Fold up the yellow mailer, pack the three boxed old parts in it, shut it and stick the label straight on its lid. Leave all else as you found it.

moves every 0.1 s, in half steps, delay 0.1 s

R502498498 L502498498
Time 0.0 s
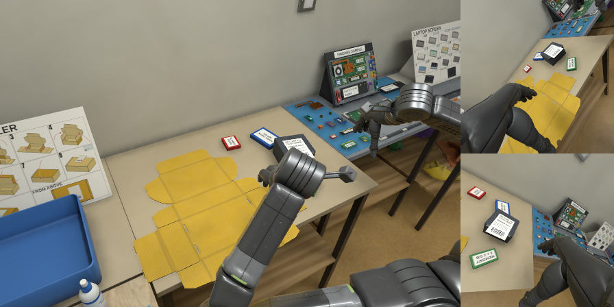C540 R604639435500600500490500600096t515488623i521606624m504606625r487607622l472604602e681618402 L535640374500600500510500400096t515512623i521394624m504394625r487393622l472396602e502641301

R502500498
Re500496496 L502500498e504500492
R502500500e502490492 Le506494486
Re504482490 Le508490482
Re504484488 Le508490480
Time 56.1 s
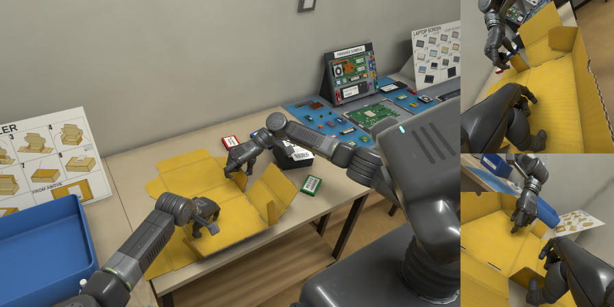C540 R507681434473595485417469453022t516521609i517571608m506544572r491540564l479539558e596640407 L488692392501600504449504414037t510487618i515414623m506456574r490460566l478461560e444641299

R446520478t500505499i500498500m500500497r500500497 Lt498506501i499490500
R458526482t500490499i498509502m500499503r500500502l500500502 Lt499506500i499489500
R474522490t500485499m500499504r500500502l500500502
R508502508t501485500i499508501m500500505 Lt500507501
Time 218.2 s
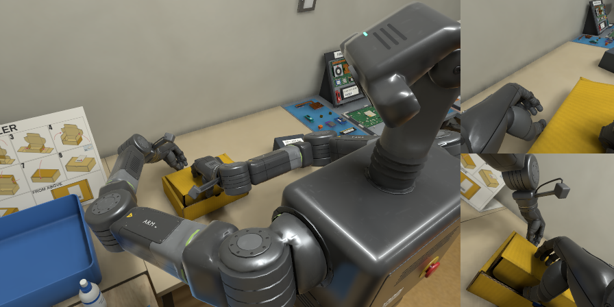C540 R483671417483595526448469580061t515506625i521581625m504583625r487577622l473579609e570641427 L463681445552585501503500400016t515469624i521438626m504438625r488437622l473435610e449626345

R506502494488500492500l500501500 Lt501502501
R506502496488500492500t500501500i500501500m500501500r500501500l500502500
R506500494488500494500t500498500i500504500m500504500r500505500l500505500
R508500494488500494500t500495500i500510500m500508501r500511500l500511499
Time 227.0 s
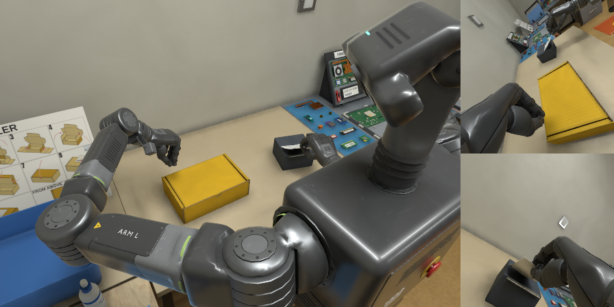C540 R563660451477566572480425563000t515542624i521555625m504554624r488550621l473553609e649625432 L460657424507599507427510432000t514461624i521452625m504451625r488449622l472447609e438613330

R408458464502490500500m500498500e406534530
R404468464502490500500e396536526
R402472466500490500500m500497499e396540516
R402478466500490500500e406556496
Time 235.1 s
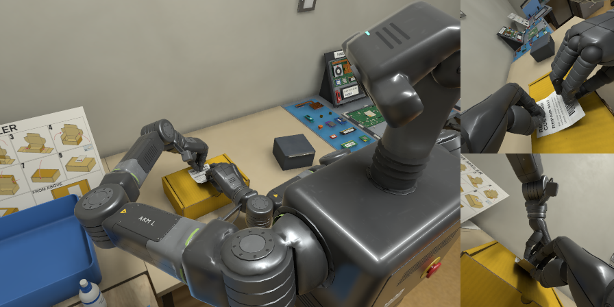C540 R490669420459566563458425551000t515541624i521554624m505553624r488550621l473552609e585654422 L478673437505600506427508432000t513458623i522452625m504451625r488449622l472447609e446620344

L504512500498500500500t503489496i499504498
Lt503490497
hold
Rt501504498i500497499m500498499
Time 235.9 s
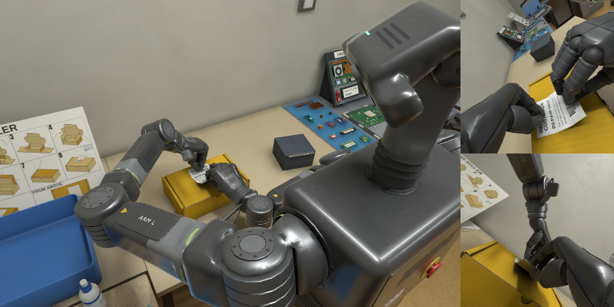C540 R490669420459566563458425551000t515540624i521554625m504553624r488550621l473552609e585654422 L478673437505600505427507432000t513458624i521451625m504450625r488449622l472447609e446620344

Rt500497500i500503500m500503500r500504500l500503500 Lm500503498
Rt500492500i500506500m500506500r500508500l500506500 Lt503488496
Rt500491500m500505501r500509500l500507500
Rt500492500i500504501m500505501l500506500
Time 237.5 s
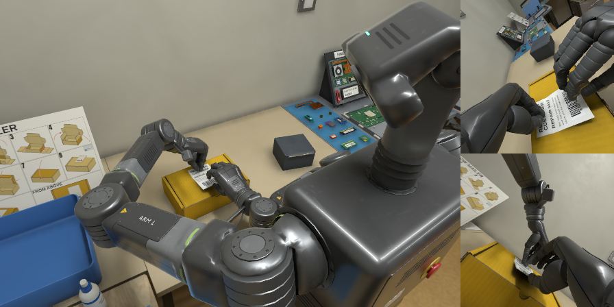C540 R492667416459566563458425552016t515531624i521562625m504562625r488562622l473565609e585655421 L478673437505600505427507432000t513458623i522452625m504450625r488449622l472447609e446620344

R476502538492504502500e490488510 Li500503498
R476508540492504502500 Lt502489495
R480514538492504500500
R484518534492504500500 Lt502488496i499503498
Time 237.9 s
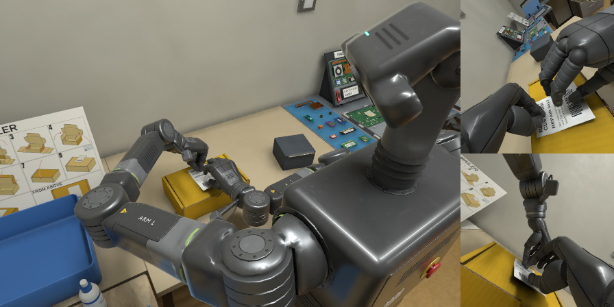C540 R488668422461569561460427556016t515532624i521562625m504562625r488562622l473565609e584654422 L478674437505600505427507432000t513458623i522453625m504451624r488449622l472447609e446620344

R490514520
Lt503487496
L502512500
Li499504498
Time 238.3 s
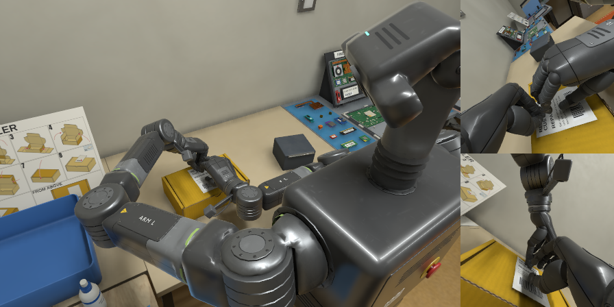C540 R485671427462571559461430559015t515532624i521562625m504562625r488562622l473565609e583654422 L478673437505600505427507432000t513458623i522453625m504451624r488449622l472447609e446620344

L504512500
Lt503487496i498505498
R502500502
R502502504
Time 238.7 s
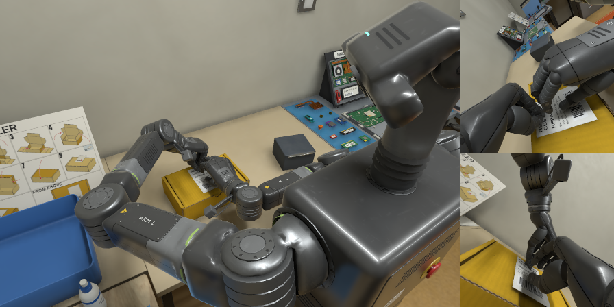C540 R485671427462571559461429559015t515532624i521562625m504562625r488562622l473565609e583654422 L478673437505600505427507432000t513457623i521452625m504451625r488449622l472447609e446620344

Rt499499501 Li499505498
hold
R500500502t499498501
hold
Rt499497500
R502502502t500496500
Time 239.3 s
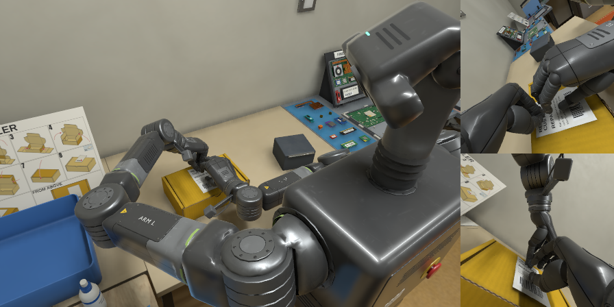C540 R485671427462571559461429559014t515534624i521562625m504562625r488562622l473565609e583654422 L478673437505600505427507432000t513457623i521452625m504450625r488449622l472447609e446620344

R502504502 Lt503488496i500505498
R502506502 Lt503489495i500504498
R502508502t500495501 Lt502490496i500503498
Lt502491496m500502499
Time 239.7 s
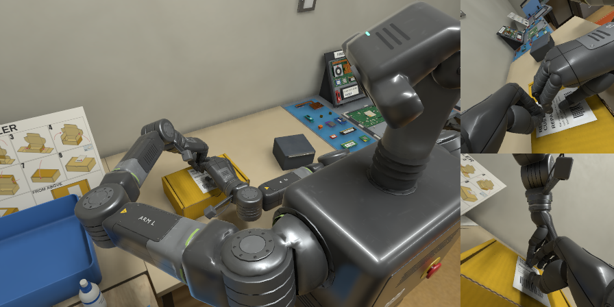C540 R485672427462571559461429559013t515534623i521562625m504562625r488562622l473565609e583654421 L478673437505600505427507432000t513457623i521452625m504450625r488449622l472447609e446620344

R502506500t499494502 Lt503488496i500504498m501503499
R504508496
R510508490t499493502 Li499504498
R514508482t499491502
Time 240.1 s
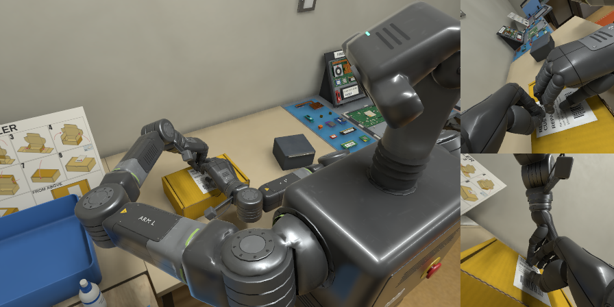C540 R486672426462571559461429559011t515536623i521562625m504562625r488562622l473565609e584655421 L478673437505600505427507432000t513457623i522453625m504450625r488449622l472447609e446620344

R516508478t499489502
R516508478t499488502 Lt503487496i499505498
R516508478t499487503
R514508480t499485503 Lt503488496i499504498
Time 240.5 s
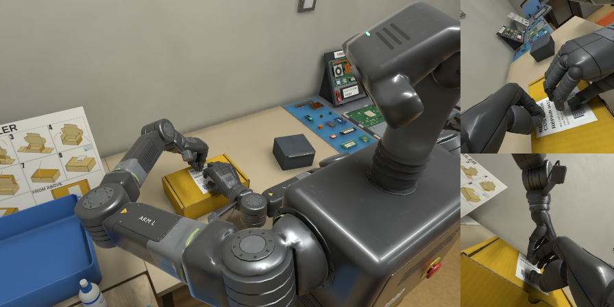C540 R488673422461570559462429559010t515537623i521562625m504562625r488562622l473565609e585656420 L478673437505600505427507432000t513457623i521452625m504450625r488449622l472447609e446620344

R510510488t499484503 Lt503491498i499503499m500502499
R506510494t499483503 Lt503492498i499502499
Rt499482503 Lt503493498
Rt499481503 Lt503494498i499502499m500502499
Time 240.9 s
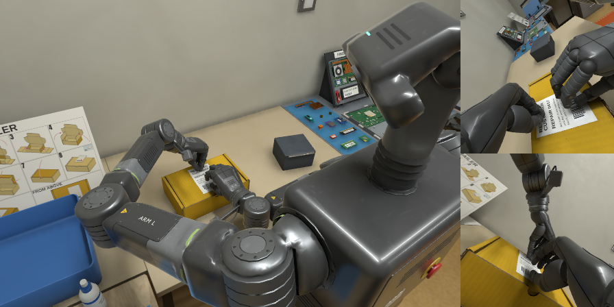C540 R490673420461570560462429559010t515537623i521562625m504562625r488562622l473565609e585657419 L478673437505600505427507432000t513457624i521451625m504450625r488449622l472447609e446620344

Rt499480503 Lt503495498i500502499
Rt499479503 Lt503493498i500503499
Rt499478503 Lt503492498
Rt499477503 L506514494
Rt499476503 L512514486t503494498i499502499
L516514478t503496499i499501499m500501499
Rt500475503 L518512474t504496499m500502499
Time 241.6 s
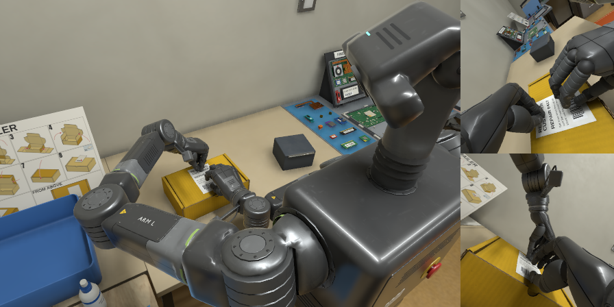C540 R490673420461570560462429559012t515535623i521562625m504562625r488562622l473565609e585657419 L479673435505600506427507432000t512457624i521451625m504449625r488449622l472447609e445620342

L516512474t504492498i500504499m500503499
R502510500t499474503 L516512474t504490497i500504498
L514512478498500500500t504491497
Rt499474503 L510512484
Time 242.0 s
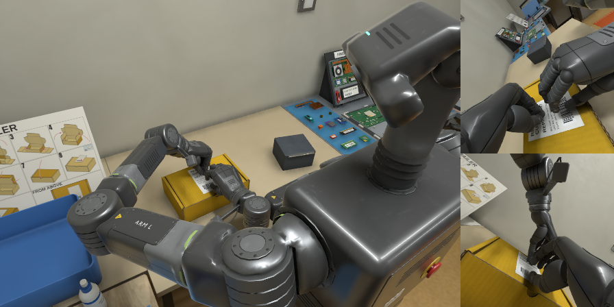C540 R490672420461570560462429559013t515534624i521562625m504562625r488562622l473565609e585657419 L482674431505600506427508432000t512455623i521450625m503449625r488449622l472447609e443620339

R504512498t499474503 L506512488t504490496i499507497m501504498
R504510498 L504512492t504489496
Rt499474502
Lt504489496
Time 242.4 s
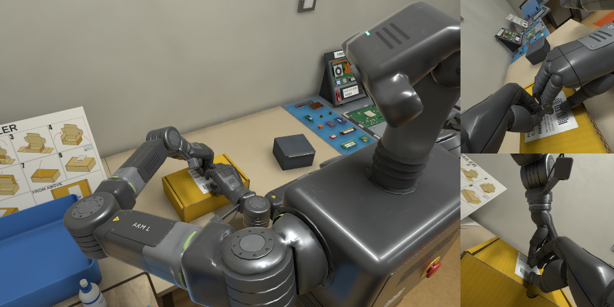C540 R490672420461570560462429559014t516533624i521562625m504562625r488562622l473565609e585657419 L483674430505600506427508432000t513455623i521450625m504449625r488449622l472447609e443620338

hold
R502504498 L504504494
R502484498 L504484494
R512466508498496496500t499470501i500506500m500506501r500506500l499506500 L492462488500498498500t504491497i499506498m500503499r500499500l500498500
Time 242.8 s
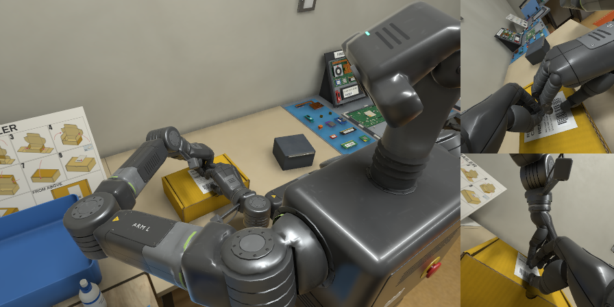C540 R490671420461570559462429559018t515529624i521562625m504562625r488562622l473565609e585657419 L483674430505600506427507432000t513455623i522450625m504449625r488449622l472447609e443620338

R536456528492490492500t499469498i500512500m500512500r500510500l500510500e542472544 L466446472504488496500t503504500i500495500m500493500r499491501l499491501
R560454550488486488500t499472495i500517500m500515500r500512500l500513500e574456564 L444450452506482496500t502523502i501480501m500478502r500479501l499480501
R572452562486482488500t500497498m500513500r500511500l500512500e598444568 L432452442508478494500t502530501i501476500m500477500r500477500l500477500
R574454564486480486500t500514501r500509500e608436562 L430454440508476494500t501527501i499482500m500484499
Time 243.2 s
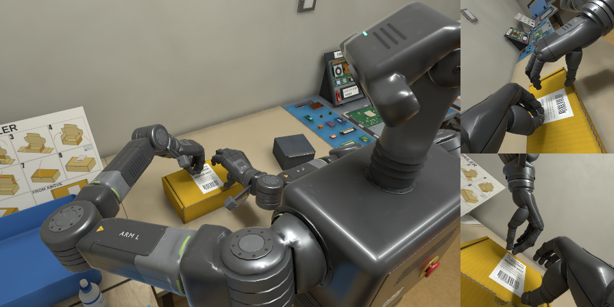C540 R498663427462576552453436560066t515494623i521575626m504574625r488573622l473576610e593652427 L475664423506599509434511426013t515465624i522439626m504436627r487436623l471434610e439617330

R576456566486480486500t501520502e612426554 L428456438508476494500i499487499m500490498r500490499l501489499
R574458564486480486500t501514501e614418544 L428456438508476492500r500494499l501494499
R574458566484480486500t500507500 L428456438508476492500
R574458564484480486500 L428456440506476494500
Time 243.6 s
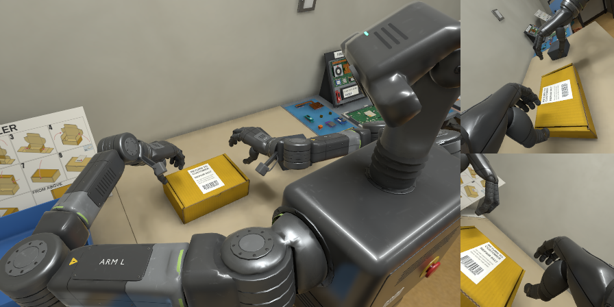C540 R513655440464585538438447558052t515513625i521579626m504580625r488580622l473582610e615637438 L460655411509598517449519416049t515486624i521422625m504422625r487422622l472419609e434613309

R572458562484480486500 L428456440506476494500r500499500
R560466550488484490500 L440462448506478494500
R534480528492492494500 L468478470
L490492490
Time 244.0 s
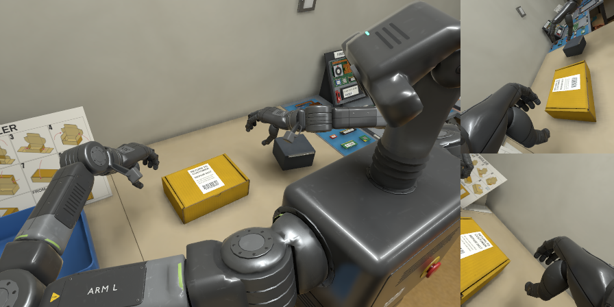C540 R526648451467591526427458554051t515514625i521579625m504580625r488580622l473582610e636620440 L446647400510597523463525410050t515486624i521421625m504421625r487420621l473418609e434609292

L500500500500500500500
L500500502
hold
hold
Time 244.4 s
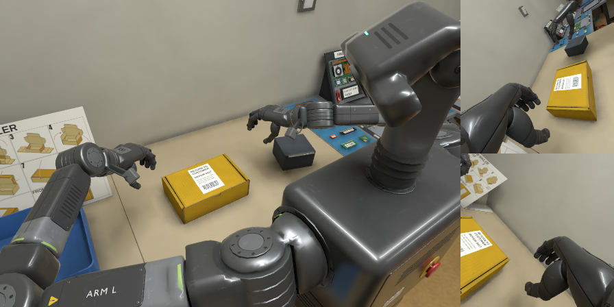C540 R526648451468591525427459554051t515514625i521579625m504580625r488580622l473582610e638619440 L446647399510597523464525410050t515486624i521421625m504421625r487420621l473418609e434608291

hold
R502498498
R502498496
hold
hold
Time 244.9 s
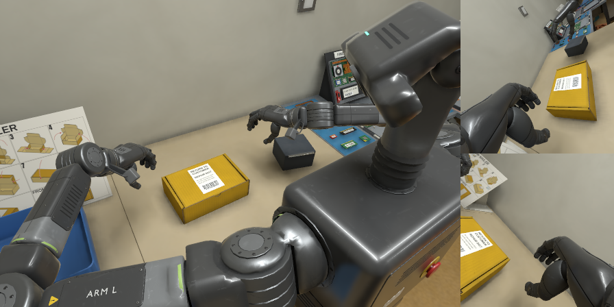C540 R526647451468591525427459554051t515514625i521579625m504580625r488580622l473582610e638619440 L446647399510597523464525410050t515486624i521421625m504421625r487420621l473418609e434608291

hold
hold
hold
hold
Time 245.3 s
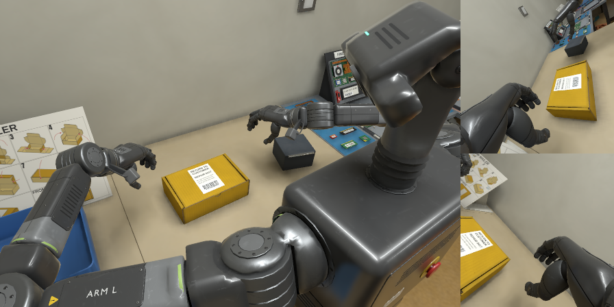C540 R526648451468591525427459554051t515514625i521579625m504580625r488580622l473582610e638619440 L446647399510597523464525410050t515486624i521421625m504421625r487420621l473418609e434608291

hold
hold
hold
hold
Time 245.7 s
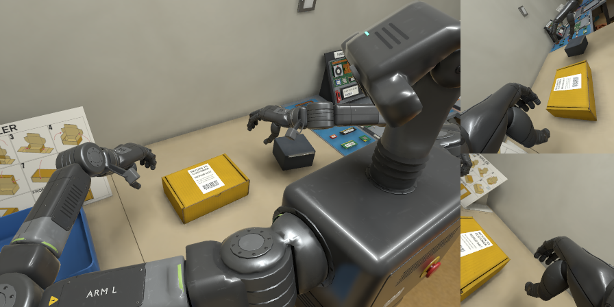C540 R526648451468591525427459554051t515514625i521579625m504580625r488580622l473582610e638619440 L446647399510597523464525410050t515486624i521421625m504421625r487420621l473418609e434608291

done
